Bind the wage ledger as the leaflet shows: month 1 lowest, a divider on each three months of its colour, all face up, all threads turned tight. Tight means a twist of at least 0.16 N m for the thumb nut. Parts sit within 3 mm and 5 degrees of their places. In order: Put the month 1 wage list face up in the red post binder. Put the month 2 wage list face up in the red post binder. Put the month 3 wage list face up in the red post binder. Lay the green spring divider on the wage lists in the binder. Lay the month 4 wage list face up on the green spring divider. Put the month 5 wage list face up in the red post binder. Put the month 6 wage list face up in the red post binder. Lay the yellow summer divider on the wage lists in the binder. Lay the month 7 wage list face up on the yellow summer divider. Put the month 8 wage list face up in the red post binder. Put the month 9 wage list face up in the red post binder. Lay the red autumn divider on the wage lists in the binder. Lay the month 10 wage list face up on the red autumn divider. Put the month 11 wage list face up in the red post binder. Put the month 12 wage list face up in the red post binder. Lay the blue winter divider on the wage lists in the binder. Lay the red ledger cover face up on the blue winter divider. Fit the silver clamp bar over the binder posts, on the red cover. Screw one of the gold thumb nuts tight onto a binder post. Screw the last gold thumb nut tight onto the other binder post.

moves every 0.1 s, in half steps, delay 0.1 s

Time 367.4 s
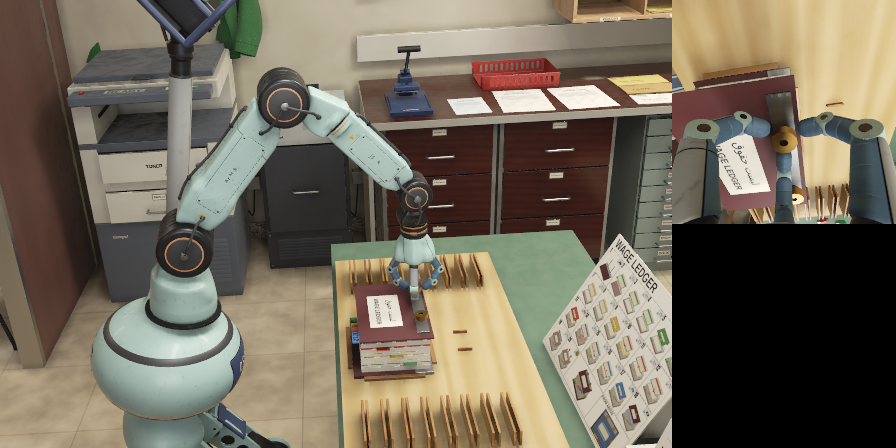C526 R531732641500600500590500456033t500475632i522512632m479512632e466611633

R500500500497392501500
R500500500497392501500
R500500500500392500500
R500500500500394500500
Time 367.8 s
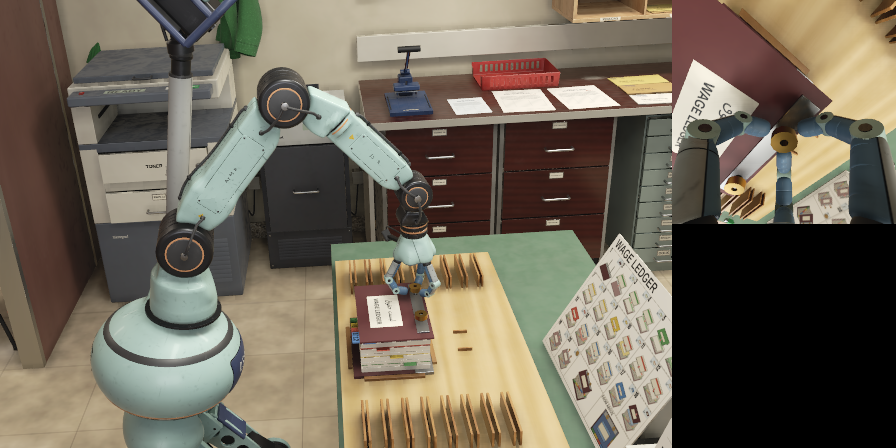C526 R531732641500600500593500536033t500475633i522512632m479512632e467611633

R500500500498392499500
R500500500498390499500
R500500500500392500500
R500500500499392502500
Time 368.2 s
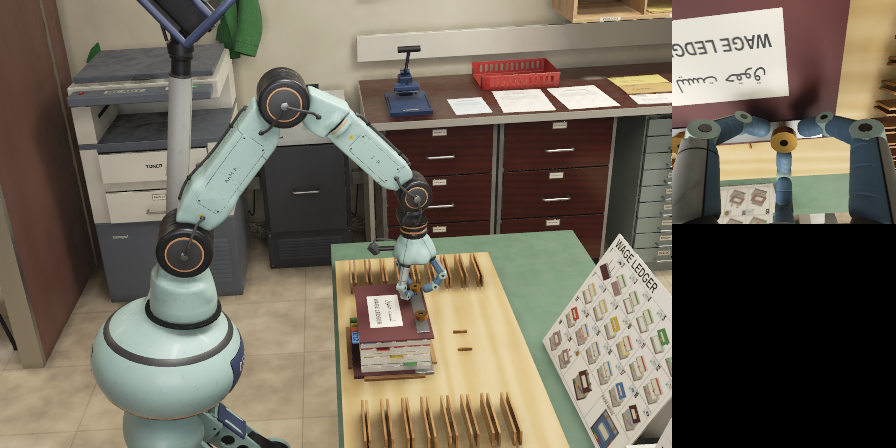C526 R531732641500600500538500592033t500475633i522512632m479512632e467611633

R500500500498392499500
R500500500498392499500
R500500500498392499500
R500500500498392499500
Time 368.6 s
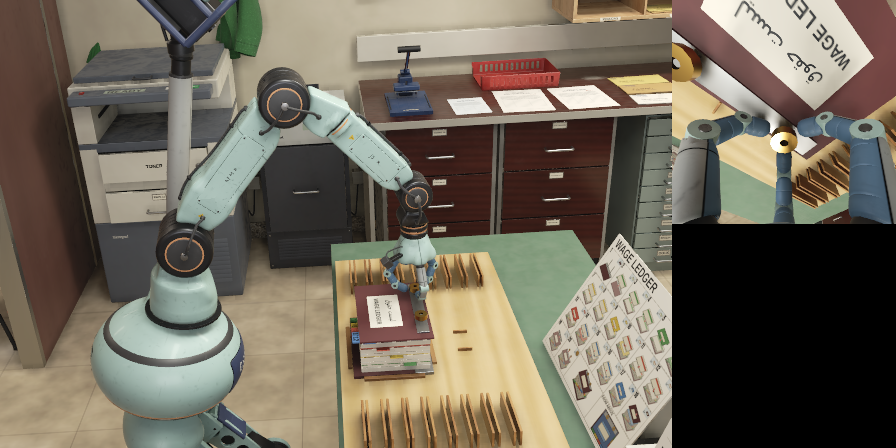C526 R531732641500600500460500592033t500475633i522512632m479512632e467611633

R500500500500392500500
R500500500500396500500t500505500i496498500m504498500
R500500500498412499500
R500500500498436499500t500505500i496498500m504498500
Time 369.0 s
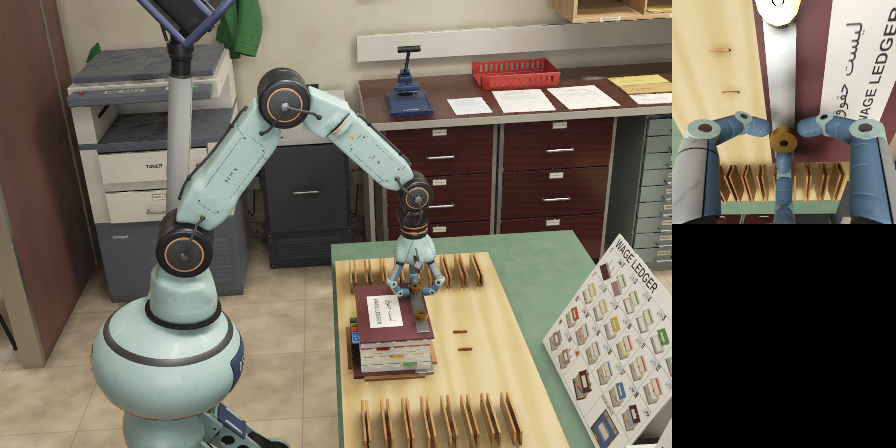C526 R531732641500600500407500536030t500477633i520511632m480512632e467611633

R500500500500466500500t500504500i496498500m504498500
Rt500501500i499499500m503498500
R500500500500502500500t500501498i497498498m503498498
Rt500503496i493496495m507496495
